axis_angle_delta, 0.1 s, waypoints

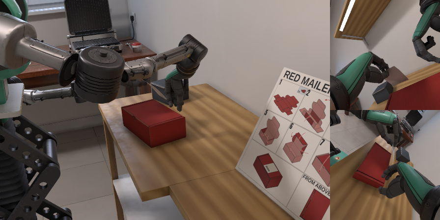R 514 -82 127, 0 1 -100, -11 99 1, 29, tips 15 25 124, 23 68 125, 6 69 125, -10 40 66, -21 39 60. L 456 75 169, 82 20 -53, -52 -13 -85, 0, tips 15 -43 123, 24 -54 125, 6 -55 125, -10 -42 56, -22 -42 51. Base. Camera 178 -1133 543, 25 90 -36, 95 -30 -8

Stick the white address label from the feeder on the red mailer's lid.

right position: 0.0 0.1 0.0; rotation: 0.29 -0.10 -0.95 0.3; gripper: 2.9; thumb: 0.0 0.0 0.0; index: 0.0 0.0 0.0; middle: 0.0 0.0 0.0; ring: -0.1 0.0 0.0; little: 0.0 0.0 0.0
left position: -0.3 -3.3 -0.1; rotation: -0.30 -0.93 -0.22 0.1; gripper: 0.0; thumb: 0.1 -1.0 -0.4; index: -0.2 0.6 -0.2; middle: 0.0 0.4 -0.2; ring: 0.0 0.0 0.0; little: 0.1 0.0 0.1
base: 0.0 0.0 0.0
